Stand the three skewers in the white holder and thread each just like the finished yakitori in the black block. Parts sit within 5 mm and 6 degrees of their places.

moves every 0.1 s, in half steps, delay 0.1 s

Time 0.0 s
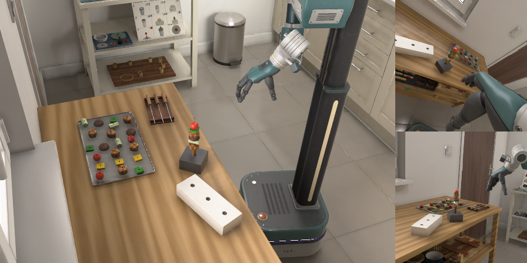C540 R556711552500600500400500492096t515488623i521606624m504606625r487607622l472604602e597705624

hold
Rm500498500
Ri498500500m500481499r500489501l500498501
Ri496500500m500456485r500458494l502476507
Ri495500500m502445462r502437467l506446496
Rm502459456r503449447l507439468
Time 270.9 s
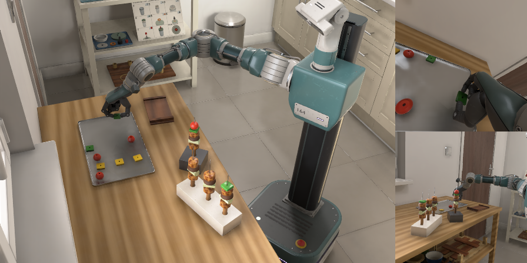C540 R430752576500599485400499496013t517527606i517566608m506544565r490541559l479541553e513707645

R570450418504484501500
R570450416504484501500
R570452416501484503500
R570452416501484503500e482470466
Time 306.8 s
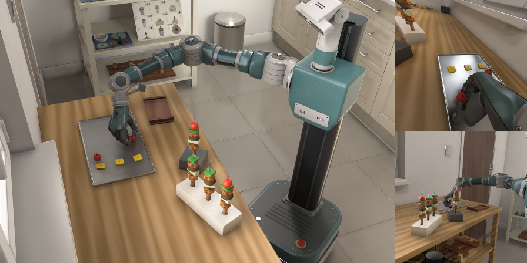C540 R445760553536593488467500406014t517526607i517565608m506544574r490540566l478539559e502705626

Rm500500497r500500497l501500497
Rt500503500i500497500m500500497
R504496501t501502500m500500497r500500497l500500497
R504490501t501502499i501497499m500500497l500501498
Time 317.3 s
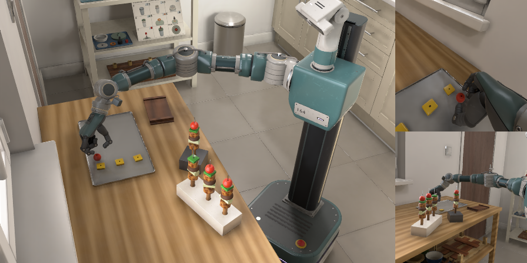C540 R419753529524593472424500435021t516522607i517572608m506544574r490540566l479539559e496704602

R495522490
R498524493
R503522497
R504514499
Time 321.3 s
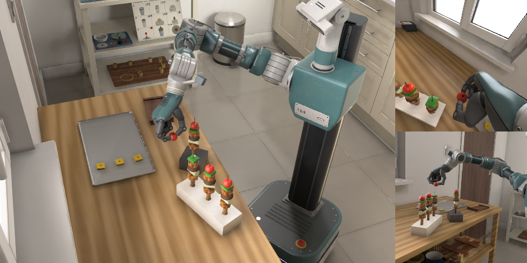C540 R491709497525593471424500435012t517527606i518565608m506544565r490542559l479541553e501680609

R551468479
R534480486500500500500
R517490493
hold
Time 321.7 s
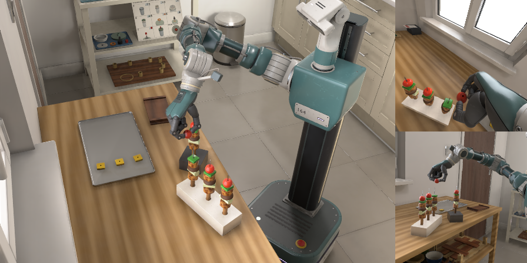C540 R500704493525593472424500435012t517528606i518565608m506544565r490542559l479541553e502675604

R504498501
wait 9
R502500501
hold
hold
R503498499
hold
R508500494
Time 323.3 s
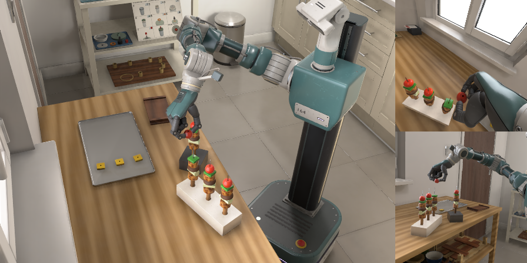C540 R500704493525593471424500435012t517527606i518565608m506544565r490542559l479541553e502675604

R513502487
R520504479e504488482
R521506475
R519508481
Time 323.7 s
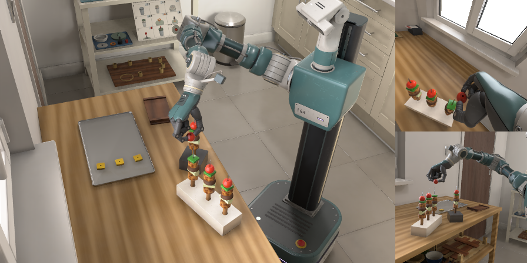C540 R502704490525593472424500435012t517527606i518565608m506544565r490542559l479541553e502673602

R512514489
R508516496
R504520499
R504530501
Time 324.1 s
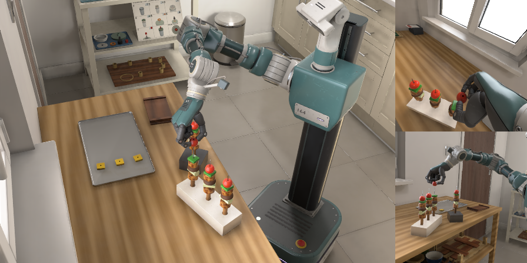C540 R504707488525593472424500435012t517528606i518565608m506544565r490542559l479541553e502673599

R504540501
R504546501
R502544501
R502532501
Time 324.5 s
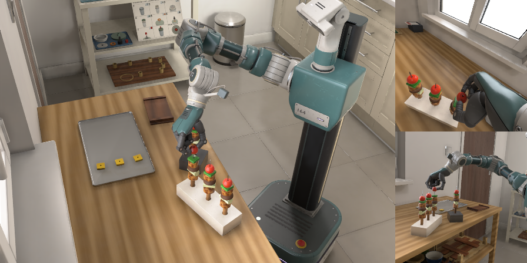C540 R504716488525593472424500435012t517527606i518565608m506544565r490542559l479541553e501676600

R503516499e499500502
R504506499
hold
Rt500501500i501496498
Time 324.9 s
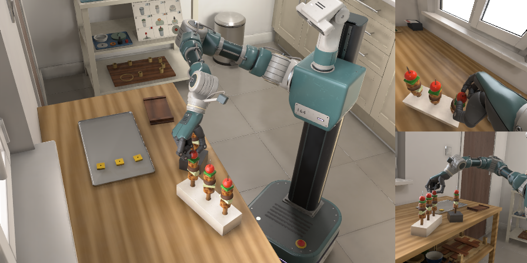C540 R504719488525593472424500435012t517527606i518565608m506544565r490542559l479541553e501677600

hold
hold
R504500501t500500499i500499500
Ri500501500
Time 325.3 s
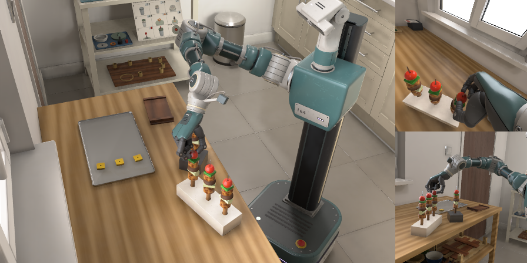C540 R504719488525593472424500435012t517527607i518565607m506544565r490542559l479541553e501677600

Rt500499499i500502500
R502498501t500498500i500502500
R502486501t499497501i499502500
R501470503t499494501i499506500m500500501r500500501l500500501
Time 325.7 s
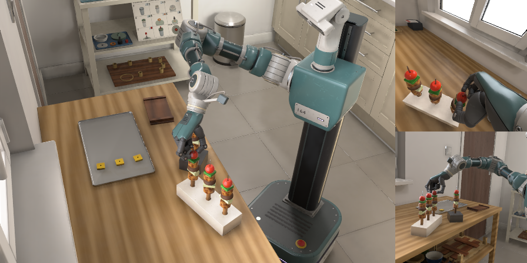C540 R504719488525593472424500435016t517525606i517567608m506544565r490542559l479541553e501677600

R501446511498504499500t499496500m500500505r500500503l500500503
R501430523495506496500m500500506r500500504
R511426542496506494500m500500506l500500503
R527430558497504495500m500500504r500500502
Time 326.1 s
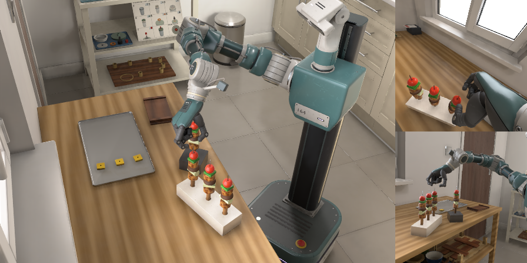C540 R504708491526592469422500437022t516521606i517573608m506544570r490542562l478541556e501675602

R554440566m500500503r500500502l500500502e514492553
R570450568501498503500e516490552
R576458563504496506500r500500502e515490543
R570464557504494506500r500499501l500499501e512494534
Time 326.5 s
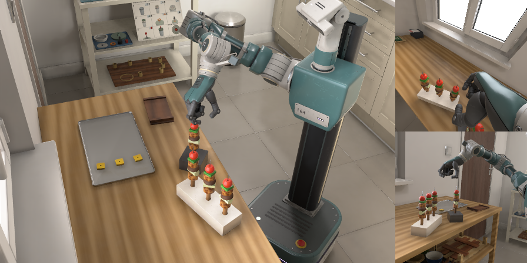C540 R517696506525592469422500437022t516521606i517573608m506544574r490542564l478541558e505673615

R554474541r500499501
R535484527504498501500r500499501
R519492513l501499501
hold
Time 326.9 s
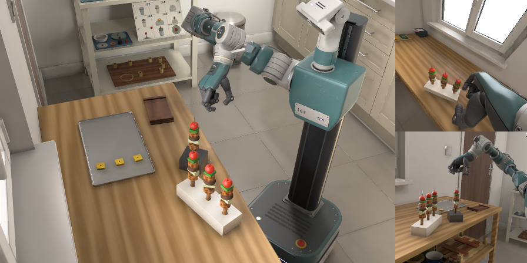C540 R524692513524593471424500436022t516521606i517573608m506544574r490541566l478540559e506672618

R504500501500498500500
hold
hold
R503498499
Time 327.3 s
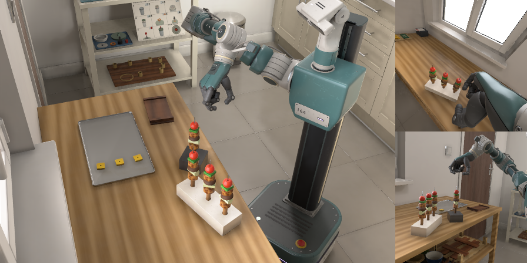C540 R524692513524593472424500435022t516521606i517573608m506544574r490540566l479539560e506672618

hold
hold
hold
hold
hold
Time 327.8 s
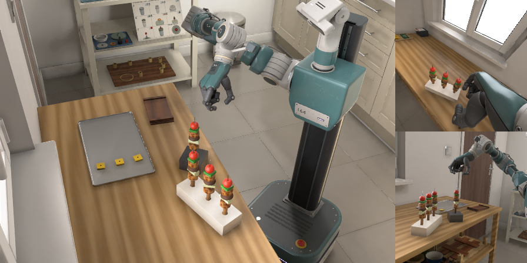C540 R524692513524593472424500435022t516521606i517573608m506544574r490540566l479539560e506672618

hold
hold
hold
hold
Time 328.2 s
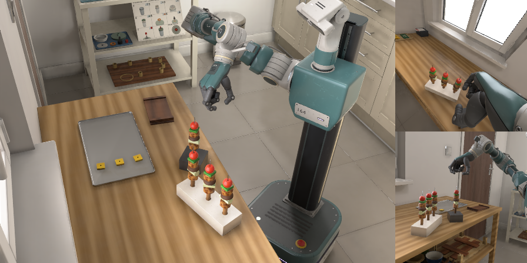C540 R524692513524593472424500435022t516521606i517573608m506544574r490540566l479539560e506672618

done
